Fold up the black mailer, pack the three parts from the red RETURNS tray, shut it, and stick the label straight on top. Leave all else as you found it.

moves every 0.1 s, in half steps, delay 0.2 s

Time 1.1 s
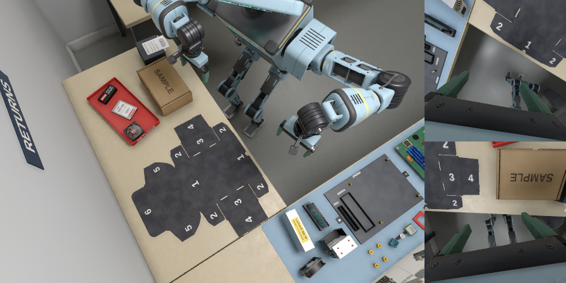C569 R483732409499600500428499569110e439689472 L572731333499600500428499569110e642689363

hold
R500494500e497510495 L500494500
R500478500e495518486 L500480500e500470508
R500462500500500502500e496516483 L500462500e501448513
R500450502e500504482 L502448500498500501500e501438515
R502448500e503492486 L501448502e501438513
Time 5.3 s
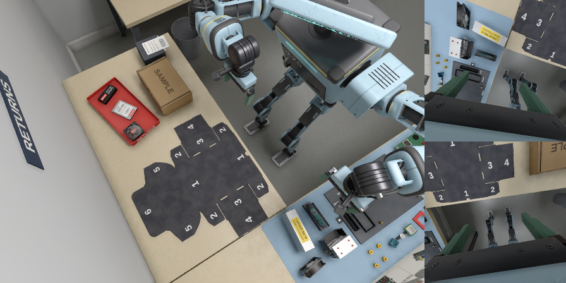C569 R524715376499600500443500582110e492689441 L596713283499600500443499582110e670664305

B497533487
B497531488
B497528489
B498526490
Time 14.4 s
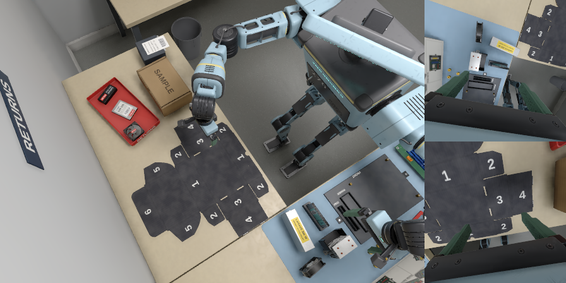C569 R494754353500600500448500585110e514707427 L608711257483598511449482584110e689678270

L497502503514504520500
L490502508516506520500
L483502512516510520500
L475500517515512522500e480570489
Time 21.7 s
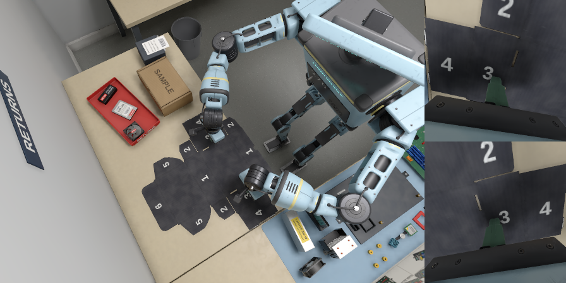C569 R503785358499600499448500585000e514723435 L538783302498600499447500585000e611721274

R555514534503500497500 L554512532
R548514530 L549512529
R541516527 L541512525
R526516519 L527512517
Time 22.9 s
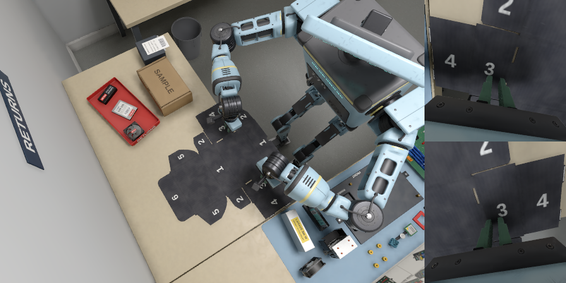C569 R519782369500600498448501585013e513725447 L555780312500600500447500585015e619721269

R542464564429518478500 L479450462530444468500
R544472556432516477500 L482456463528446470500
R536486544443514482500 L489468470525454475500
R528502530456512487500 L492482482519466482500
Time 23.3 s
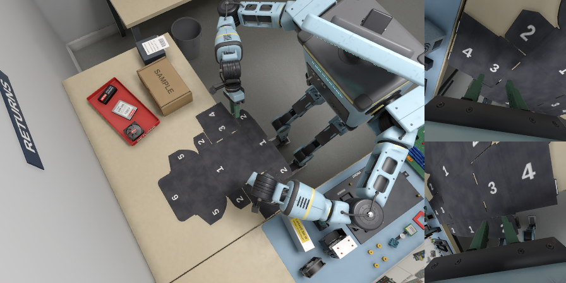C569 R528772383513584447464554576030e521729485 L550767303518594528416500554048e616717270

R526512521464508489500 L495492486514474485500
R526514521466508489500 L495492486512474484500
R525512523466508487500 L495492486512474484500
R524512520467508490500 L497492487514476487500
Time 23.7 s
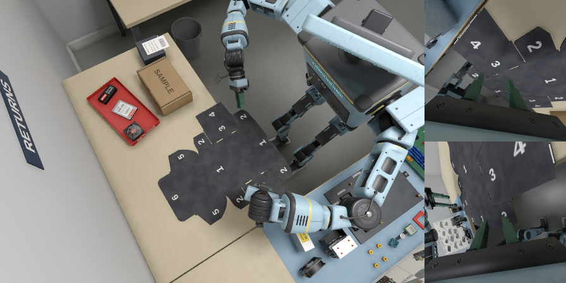C569 R534772389516563424475577559030e535725507 L549763300521587545406506533048e614718271

R517512515473508493500 L498494491511480488500
R515512508477504494500 L498498493509482490500
R515512506479504493500 L498498493508484492500
R515512506479504493500 L500498494508484492500
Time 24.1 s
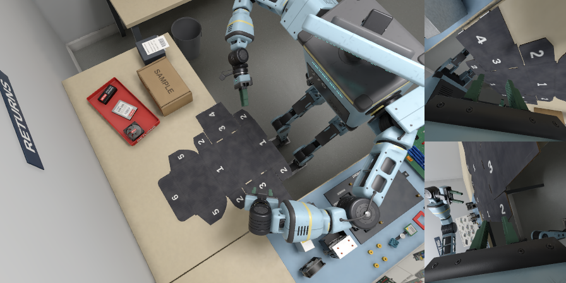C569 R539775394514541410485591539030e542723515 L548761297521579558402514516048e614718271

R517510508479504495500 L500498494508484492500
R517510508479504495500 L500498494508484492500
R517510508479504493500 L498498493508484492500
R514512510479504493500 L498498493509484490500
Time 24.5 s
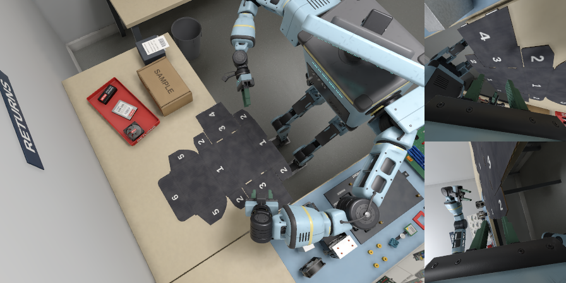C569 R542777396513526404491596525030e550731518 L548760295518574565402520505048e614720271

R514516501479506495500 L498498491512478486500
R514530462475508494500 L498500485522456477500e516508492
R513540421475506492500 L498500477533436465500
R512528392485502494500e524614411 L499502471539428460500
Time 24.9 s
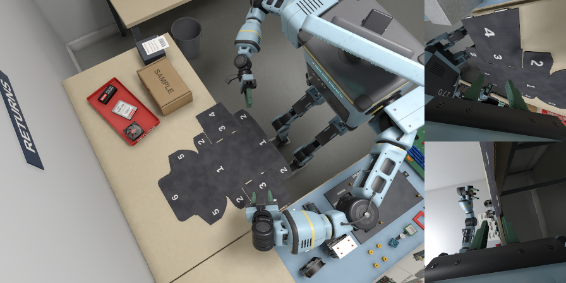C569 R545781397509510401496599510030e562743519 L547759294513566574405529491048e615721271

R510508393e506582417 L497500472541426461500
R506500435e500542451 L496500474541424461500
R502500482 L498500477536432464500
R502502500500500500500 L501500488522460479500
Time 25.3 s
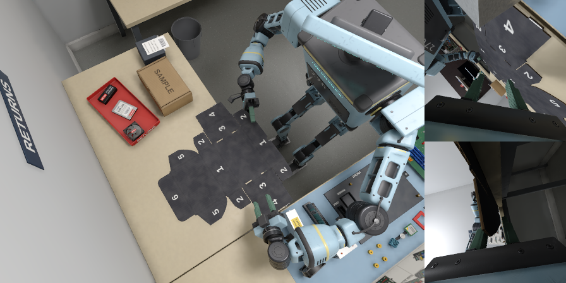C569 R547785377508500400500600500030e569766502 L547760288488544589428558462048e625726268

R500500502 L501500496
L498500500500500498500
hold
hold
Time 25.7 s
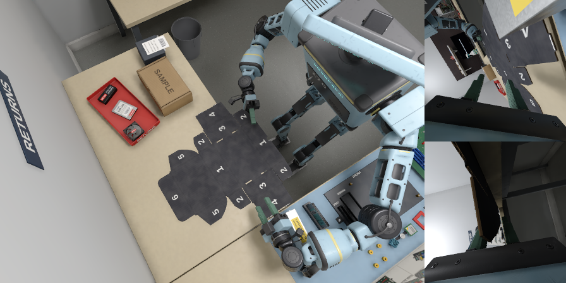C569 R548785375508500400500600500030e569768500 L547759285466532588453576454048e636729265

hold
hold
L500502500
L502502500
hold
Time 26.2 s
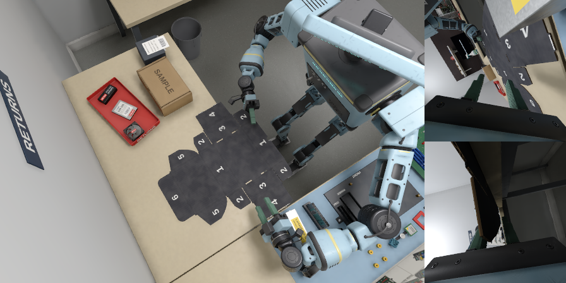C569 R548785375508500400500600500030e569767500 L546759285467533589453576455048e635729265

hold
R500500500500500500470
hold
hold
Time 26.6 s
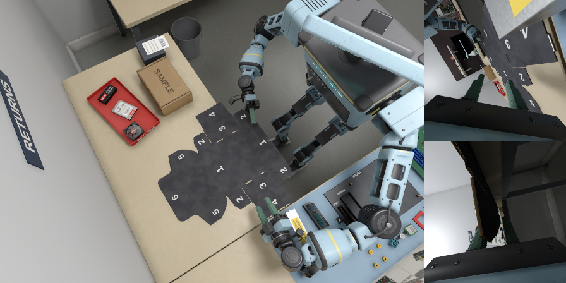C569 R548785375508500400500600500029e569767500 L547760285467533589453576455048e636729265

hold
hold
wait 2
R506502500500502500500
R518502500500506500500
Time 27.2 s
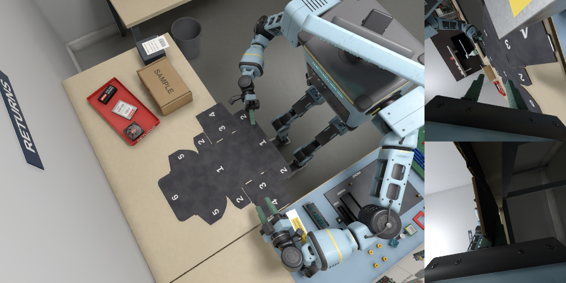C569 R548785375508500400500600500003e569767500 L547760285467533589453576455048e636729265

R520508501497506505500
R510518500493502513500
R499530498486500523500
R491540496482500531500
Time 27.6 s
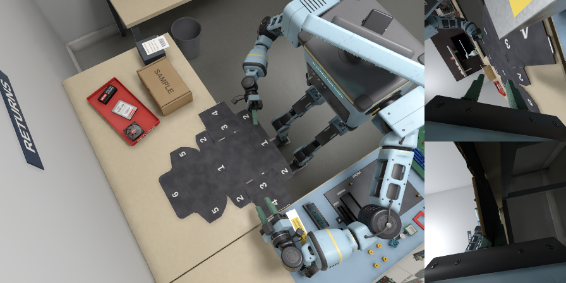C569 R551786375505498400496600498003e573769500 L547760285467533589453576455048e635729265

R487542493480502532500
R482540491480502530500
R480536491483502527500e509526447
R480530491488502522500
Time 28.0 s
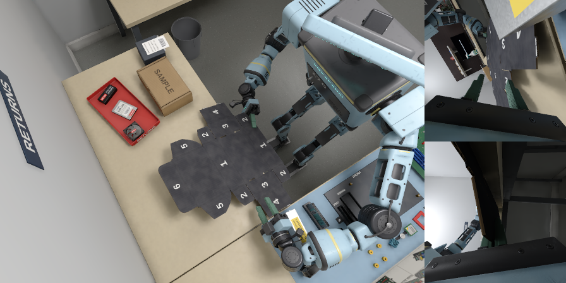C569 R550793374507487401476596486003e585777491 L547760285467533589453576455048e636729265

R485520494493502513500
hold
R492504498
hold
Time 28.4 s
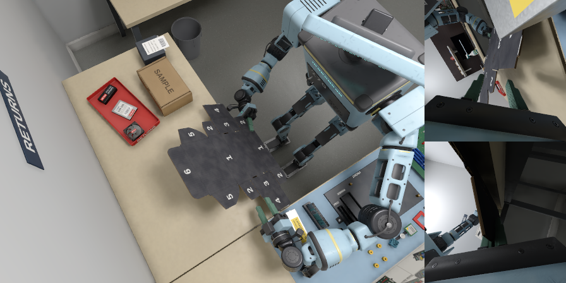C569 R548799373510477403458587475003e586782481 L547760285467533589453576455048e636729265

hold
L483496504506504501500
L458486510514510503500
L443478515518516502500
L437478528516514502500
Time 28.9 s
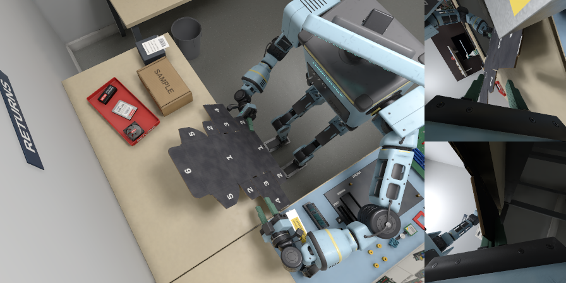C569 R548799373510477403458587475003e586782481 L546759285468531589453576456048e633730266

L434480550
L439490571502502500500
L452502585
L469512575
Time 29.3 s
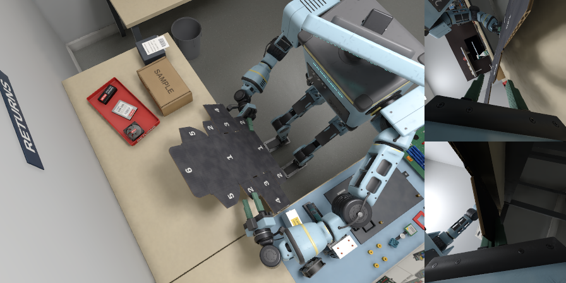C569 R547799373510477403458587475003e586782481 L533755292476521595448579469048e614730275

L486508538
hold
hold
hold
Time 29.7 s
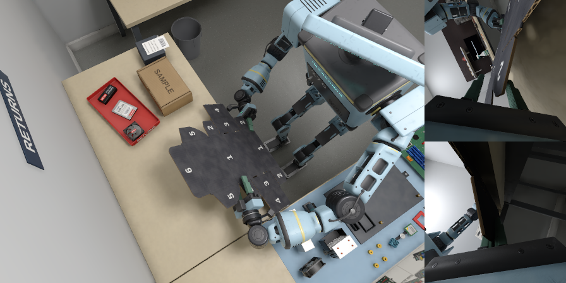C569 R547799373510477403458587475003e586782481 L525755306476521595448579469048e611733277

hold
hold
L498502500
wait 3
L498500500498502500460
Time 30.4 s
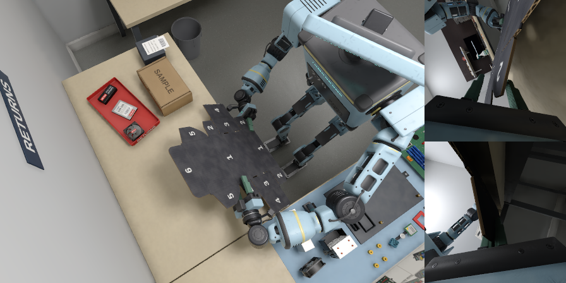C569 R547799373510477403458587475003e586782481 L525756306476521595448579469048e611733277

L498500500496504499460
L498500500499504498460
L499502498500502498469
L500500498500500500500
R494502499504502491500 L500500500497500503500
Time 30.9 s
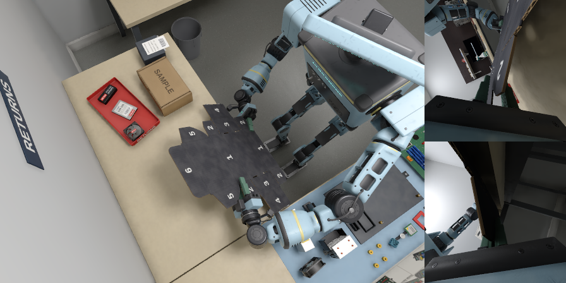C569 R547799373510477403458587475003e586782481 L525755306478522595447579469024e610732278

R500490502518502469500 L504494501492500515500
R505476503532500444500 L507490504485500527500
R505468503539500433500e438448586 L511488507481500534500
R504468501541500434500e398432578 L512490509481502534500
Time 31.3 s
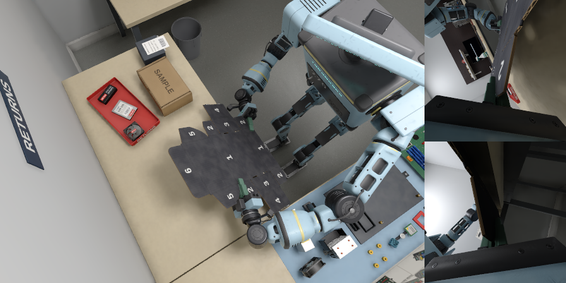C569 R548798373510479403461589477003e586781484 L525755306478523595446578468003e611732277

R498470500538500439500e374422558 L512492509482502533500
R496472499535500443500 L512494509482502531500
R494478499530498452500 L511498507485500527500
R492482498524498463500 L507500506486500521500
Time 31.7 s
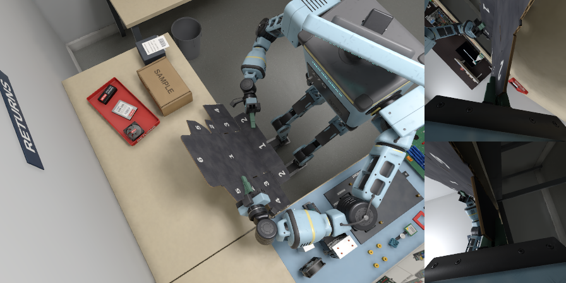C569 R549790374504506400510599506003e568767500 L528752307470531590428554457003e621732272

R490486498520500468500 L507498506489502518500
R490486498518500469500 L507500506490502516500
R488486497518500469500 L507500506490502516500
R486488497518500469500 L507500506487502517500
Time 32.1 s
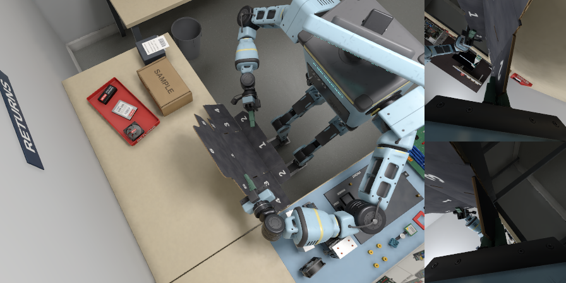C569 R548785373509521403539589523003e544751501 L530751309464534587420538453003e627733269

R487488495520500470500 L507500506487502517500
R485488494520500470500 L507500504487500517500
R485488494520502468500 L507500504487502517500
R482486491522502462500 L509502506486502521500
